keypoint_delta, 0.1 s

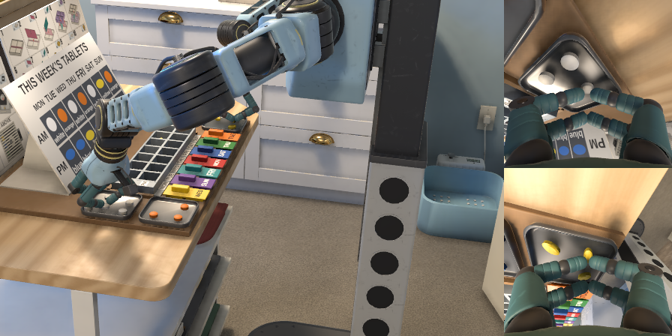R -20 694 1688, 2 96 -27, 100 0 7, 1, tips 19 -8 109, 19 9 109, -19 7 108, -19 -7 109. L -274 690 1267, -26 92 30, -75 0 -66, 6, tips 19 10 109, 19 -12 109, -19 -8 109, -19 6 109. Base. Camera 1492, 2 43 90, 100 -3 0

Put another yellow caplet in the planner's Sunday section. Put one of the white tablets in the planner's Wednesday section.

R500500500505501500496501500t500503499i500497499m500499499r500501499 L500500500504501503497501497t500499499i500502499m500500499r500499499 B500500500
